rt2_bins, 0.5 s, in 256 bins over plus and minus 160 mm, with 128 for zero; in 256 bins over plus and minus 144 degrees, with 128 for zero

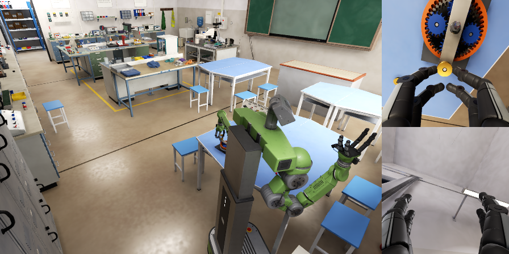R 324 -238 694, -9 -8 99, -99 -8 -9, 126, tips 18 -74 147, 18 74 147, -18 74 147, -18 -74 147. L 27 731 90, 0 0 -100, -76 -65 0, 24, tips 19 19 147, 18 -22 147, -18 -9 143, -18 10 143. Base. Camera -597 -882 1233, 18 84 -51, 98 -20 0

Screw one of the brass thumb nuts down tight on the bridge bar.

0 128 128 128 128 128 128 0 128 128 128 128 128 128 128 128 128 128 128 128 144 130 128 128 128 73 235 128 130 129 128 125 129 128 125 129 128 131 129 128 128 128
